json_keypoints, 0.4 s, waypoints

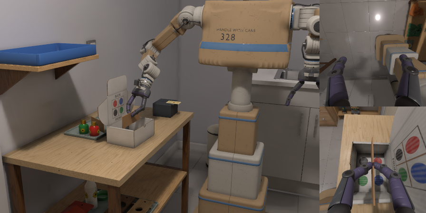R 375 -432 122, 66 -13 -74, -13 -99 6, 0, tips 0 -7 145, 0 7 146. L 278 300 217, 0 0 -100, 0 -100 0, 126, tips 0 75 146, 0 -74 147. Base. Camera 1704 235 574, -89 -36 -27, -37 93 0
{"right": {"points": [295.5, -416.3, 210.9, 376.0, -421.9, 121.5, 373.4, -441.7, 122.6], "thumb": [0.0, -6.9, 145.3], "index": [0.0, 6.7, 146.4]}, "left": {"points": [278.6, 299.6, 337.0, 278.5, 226.5, 217.1, 278.4, 372.6, 217.0], "thumb": [0.0, 74.6, 146.0], "index": [0.0, -74.0, 146.6]}, "base": [0.0, 0.0, 0.000]}

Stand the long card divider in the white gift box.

{"right": {"points": [294.7, -414.9, 165.9, 375.3, -420.5, 76.6, 372.7, -440.3, 77.7], "thumb": [0.0, 2.1, 141.3], "index": [0.0, -7.3, 139.4]}, "left": {"points": [278.7, 299.6, 337.0, 278.7, 226.4, 217.1, 278.5, 372.5, 216.9]}, "base": [-0.2, -0.1, 0.000]}
